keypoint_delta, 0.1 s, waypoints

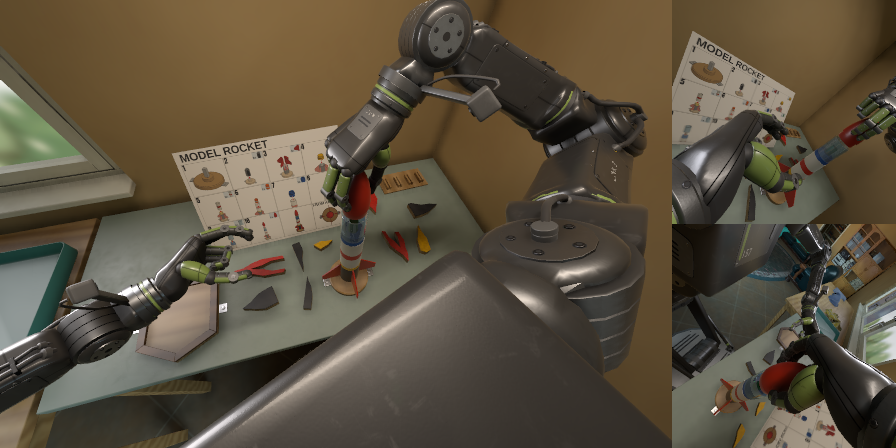R 34 313 266, 0 100 -1, -83 0 -56, 39, tips 16 18 125, 24 72 126, 7 73 125, -10 43 56, -22 42 51. L -165 403 204, 96 21 16, 17 0 -99, 64, tips 15 -7 125, 24 -86 126, 6 -86 125, -10 -41 66, -22 -39 60. Base. Camera 673, 0 83 55, 100 0 0

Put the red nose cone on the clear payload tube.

R500500501487500490511500507t502522495i499489498m500489497r500499500l500500500 L500500501499501499500500499t500500500i500499500m500500500r500500500l500500500 B500499500
